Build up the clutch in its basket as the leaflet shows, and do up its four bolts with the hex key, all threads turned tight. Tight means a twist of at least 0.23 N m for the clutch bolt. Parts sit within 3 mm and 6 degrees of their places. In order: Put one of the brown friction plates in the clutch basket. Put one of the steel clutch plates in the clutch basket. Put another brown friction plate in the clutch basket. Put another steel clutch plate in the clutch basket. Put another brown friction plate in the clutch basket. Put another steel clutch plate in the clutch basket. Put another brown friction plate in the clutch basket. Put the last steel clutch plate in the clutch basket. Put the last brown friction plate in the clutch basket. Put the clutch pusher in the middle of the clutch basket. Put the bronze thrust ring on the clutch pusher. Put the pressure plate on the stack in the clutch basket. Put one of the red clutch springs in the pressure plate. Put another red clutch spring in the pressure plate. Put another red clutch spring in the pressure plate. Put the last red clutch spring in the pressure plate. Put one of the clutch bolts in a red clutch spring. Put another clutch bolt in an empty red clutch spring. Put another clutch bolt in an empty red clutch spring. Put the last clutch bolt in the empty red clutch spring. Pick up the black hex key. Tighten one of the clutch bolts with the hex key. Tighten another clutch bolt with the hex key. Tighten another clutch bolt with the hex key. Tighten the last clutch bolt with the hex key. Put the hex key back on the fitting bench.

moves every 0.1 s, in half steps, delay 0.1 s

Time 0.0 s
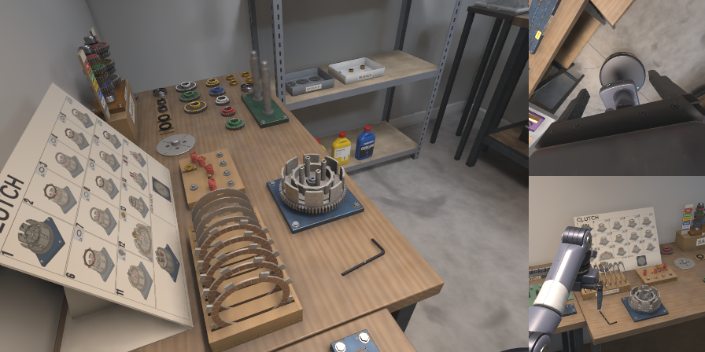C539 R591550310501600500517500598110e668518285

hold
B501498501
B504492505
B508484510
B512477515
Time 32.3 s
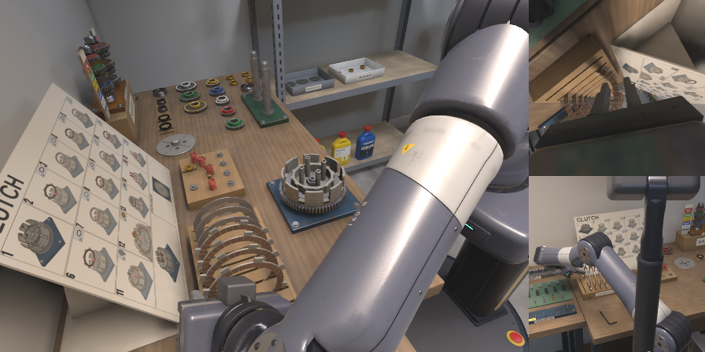C539 R477591305453559566412462471021e557518321

hold
hold
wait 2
R501476502
R501450502
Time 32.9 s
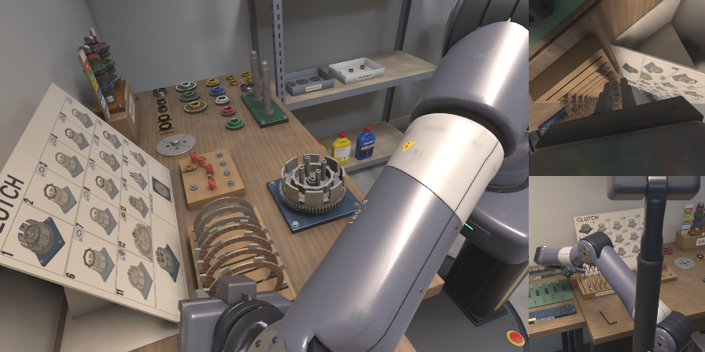C539 R477590305453559565412462471016e557517322

R503430505492498495500
R506422510485496491500
R509422514474494485500
R509424514467492481500
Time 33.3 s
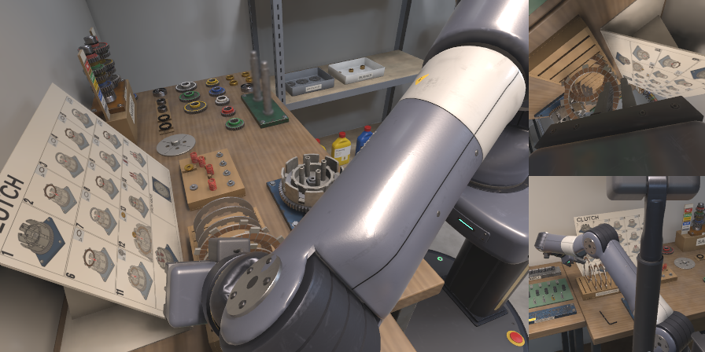C539 R478574306455569557410464473016e561505329

R512428516463492478500
R514434519460492478500
R519448526461492480500
R520460535463492478500
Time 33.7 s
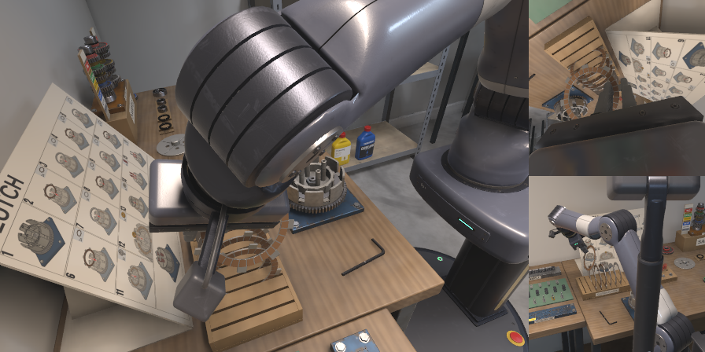C539 R481561310465588532407472477016e566491343

R525482548463492478500
R529502557463492478500
R535522570463492478500
R539536577463492478500
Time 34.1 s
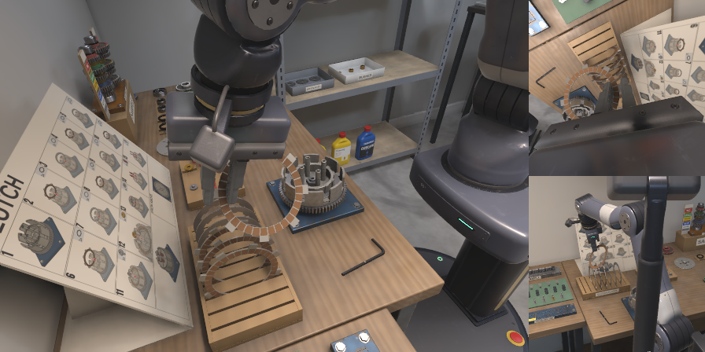C539 R487561321479598504405481477016e572482358

R542540582463492478500
R541540583463492478500
R539542582463492478500
R539542582463490478500
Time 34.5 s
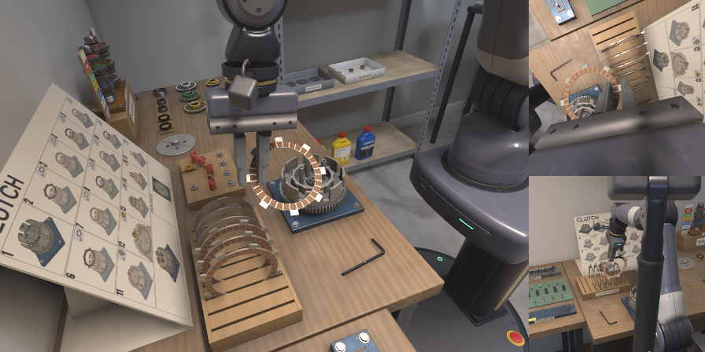C539 R495570339495597475403489476016e574479371

R539540582465490477500
R541540583465490477500
R539538582464492480500
R539536577467492481500
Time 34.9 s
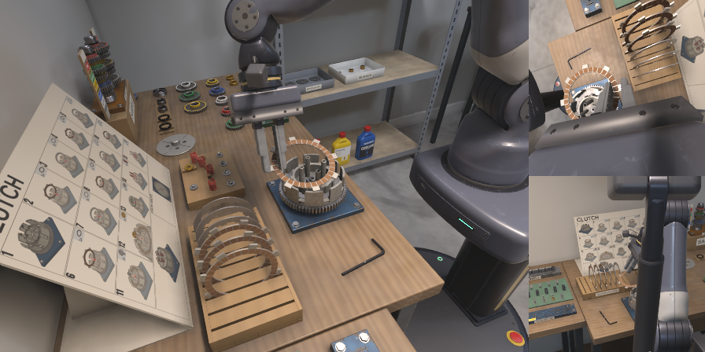C539 R504579357512585449404497472016e567482382

R529540557474494485500
R517544534485496491500
R510544515
R503538505499498498500
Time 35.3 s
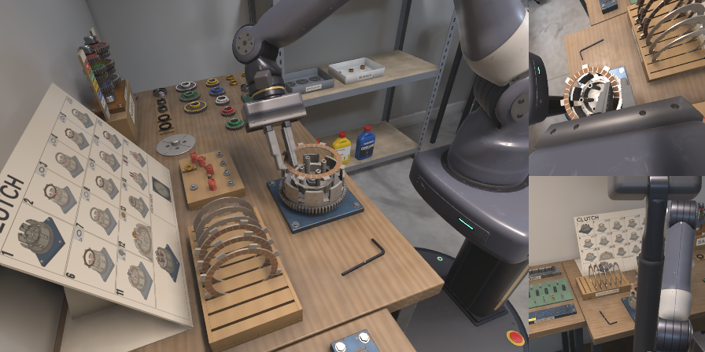C539 R508588365520576439405500469016e559487389

R503522501
hold
hold
hold
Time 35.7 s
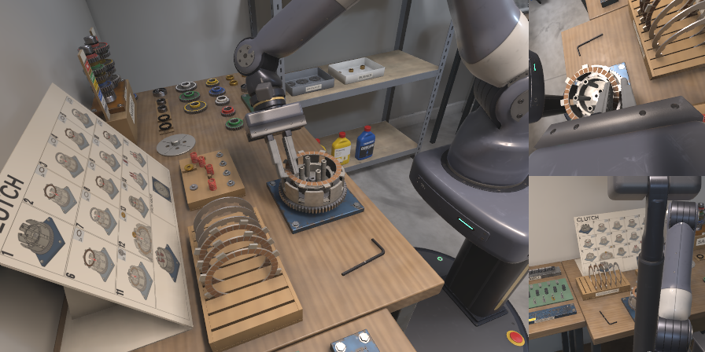C539 R508591365521576439405501469016e558489390

hold
hold
R501500497
hold
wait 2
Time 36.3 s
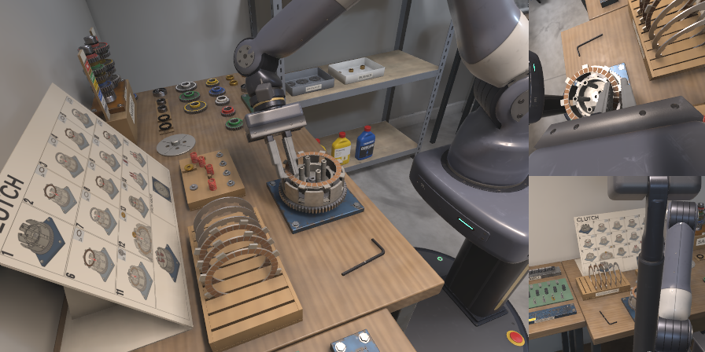C539 R508591365521576439405501469016e558489389

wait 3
R501502502
R501504502499500498500
R501506502498500497500
R500508500
R500508500
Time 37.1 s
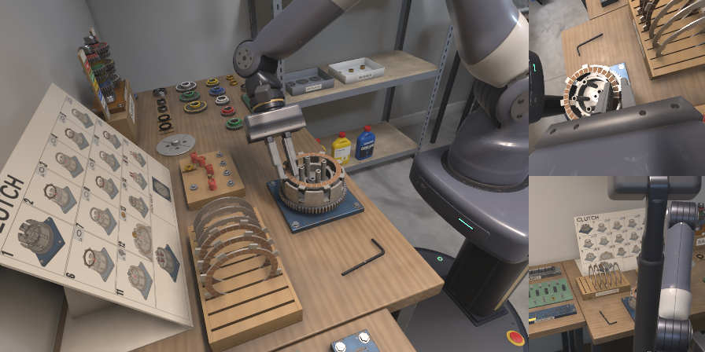C539 R508592365522576438405502468016e556490390

R502506499
hold
hold
R501500502500500500510
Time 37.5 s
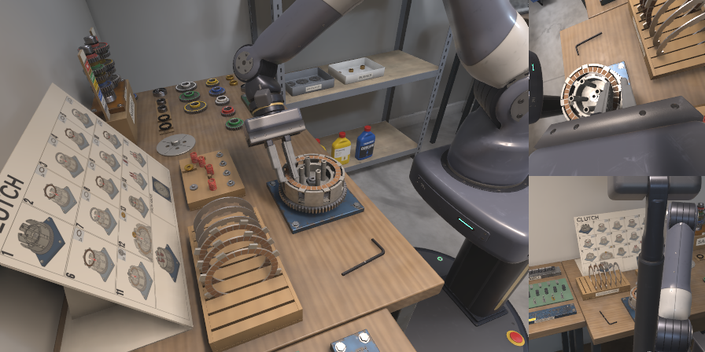C539 R508594365522576438405502469016e555490390

R501500502500500500505
hold
hold
hold
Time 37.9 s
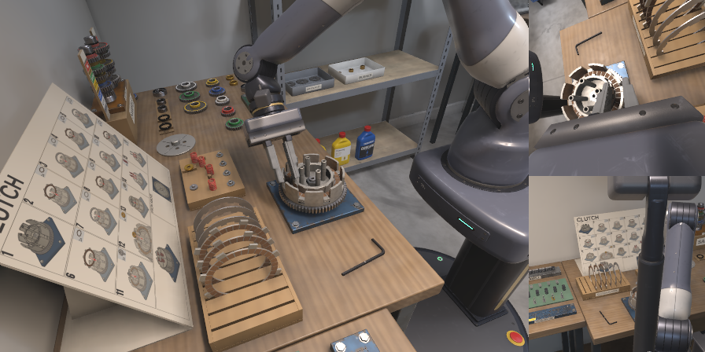C539 R508594365522576438405502469021e555491390

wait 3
R502478499
R499458498500500500505
R482446490499500498500
R461450482497500495500
R440482472494500494500
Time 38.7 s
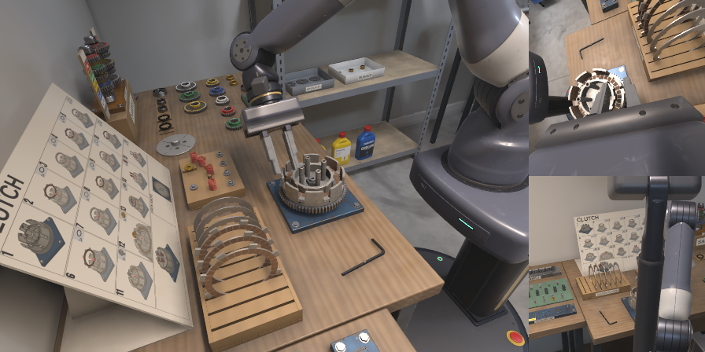C539 R505585364523575438405503469026e557489389

R425518464493502493500
R419534461494502490500
R418536464494502490500
R420538463493502493500
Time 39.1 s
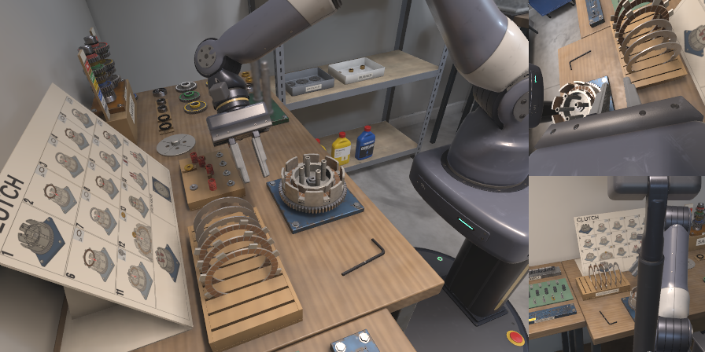C539 R489588356527571435405508469026e542503387

R421538465493502493500
R425534464493502493500
R431530470494502494500
R449522475495502496500
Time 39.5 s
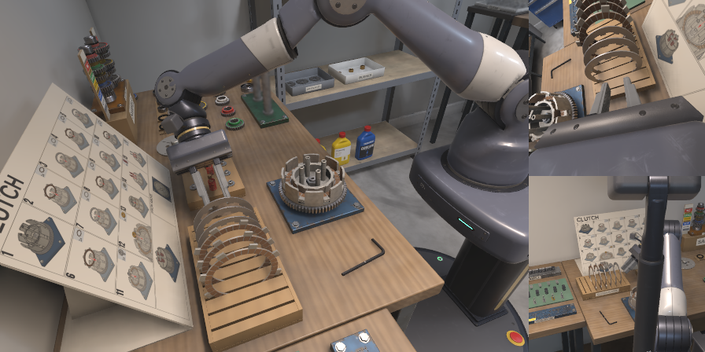C539 R472596349531566431406512469026e529524384

R466516484
R483508492499500498500
hold
hold
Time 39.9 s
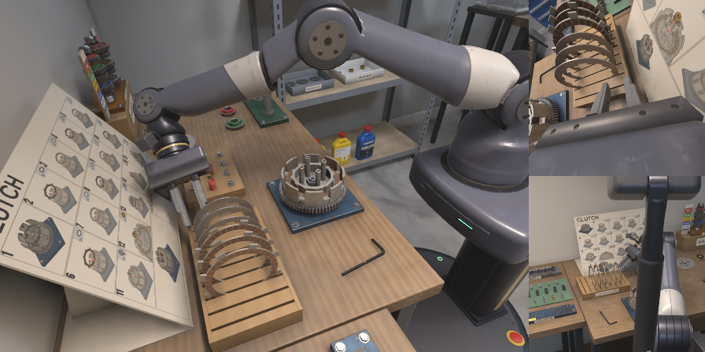C539 R465600346533564430406514469026e525532383

hold
hold
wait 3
R504500488498502501495
R508500476
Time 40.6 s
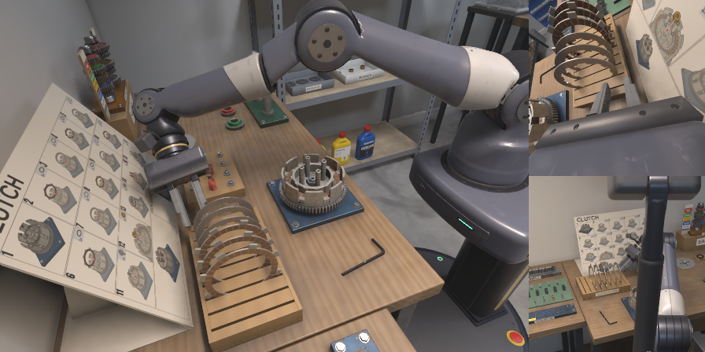C539 R465600346532564430406514469026e526531383

R511500472
R510500475
hold
hold
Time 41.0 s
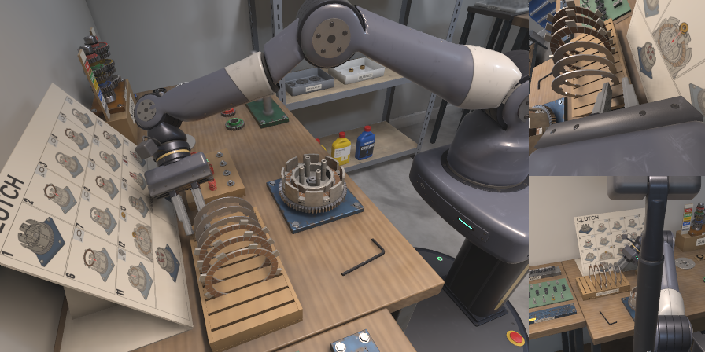C539 R467600340532564430406513470021e526529380

R503498501
R503498501500500500478
hold
hold
